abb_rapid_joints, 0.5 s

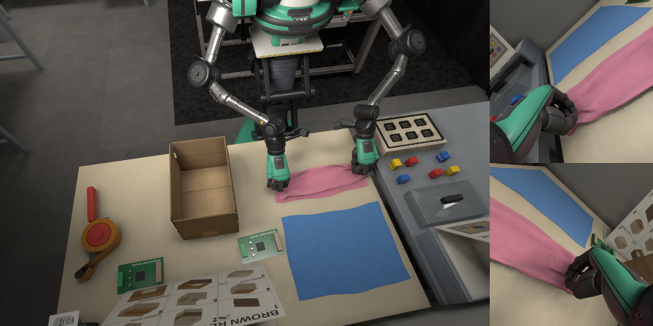R joints 40 33 -52 90 21 -64 47, 561 -147 814, 0 0 -100, 100 -1 0, 0, tips 16 42 122, 21 57 124, 4 59 124, -12 55 122, -28 58 109. L joints 52 40 -71 93 26 -61 60, 550 144 814, 0 1 -100, -100 -1 0, 0, tips 16 -44 122, 21 -57 124, 4 -57 124, -12 -56 122, -27 -58 109. Torso joints 298. Base. Camera 983 -354 1711, -50 9 -86, 17 99 0
T_ROB_R: MoveAbsJ [40.0,33.2,-51.7,90.4,20.8,-64.4,47.5], vmax, fine, tool0;
T_ROB_R: g_MoveTo 0.4;
T_ROB_R: Set_thumb [15.8,42.2,122.0];
T_ROB_R: Set_index [21.1,56.6,123.9];
T_ROB_R: Set_middle [4.2,58.5,123.8];
T_ROB_R: Set_ring [-12.3,55.4,121.7];
T_ROB_R: Set_little [-27.8,57.7,109.3];
T_ROB_L: MoveAbsJ [52.4,40.1,-70.6,93.2,26.4,-61.1,60.3], vmax, fine, tool0;
T_ROB_L: g_MoveTo 0.0;
T_ROB_L: Set_thumb [15.7,-43.9,121.6];
T_ROB_L: Set_index [20.6,-57.4,123.9];
T_ROB_L: Set_middle [3.8,-57.3,123.7];
T_ROB_L: Set_ring [-12.4,-56.3,121.9];
T_ROB_L: Set_little [-27.0,-58.4,109.5];
Set_torso [298.1];
Set_base [0.0,0.0,0.0];

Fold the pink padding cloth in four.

T_ROB_R: MoveAbsJ [40.0,32.9,-51.8,89.6,20.9,-64.1,47.3], vmax, fine, tool0;
T_ROB_R: Set_thumb [19.7,73.9,104.1];
T_ROB_R: Set_index [19.9,38.0,116.2];
T_ROB_R: Set_middle [4.5,48.8,120.4];
T_ROB_R: Set_ring [-12.3,53.4,121.7];
T_ROB_R: Set_little [-27.9,55.5,109.3];
T_ROB_L: MoveAbsJ [52.2,39.8,-70.8,92.4,26.5,-60.8,60.1], vmax, fine, tool0;
T_ROB_L: Set_thumb [20.3,-74.3,104.6];
T_ROB_L: Set_index [20.0,-38.3,116.1];
T_ROB_L: Set_middle [4.9,-48.7,120.5];
T_ROB_L: Set_ring [-12.4,-53.5,121.9];
T_ROB_L: Set_little [-27.9,-55.6,109.4];
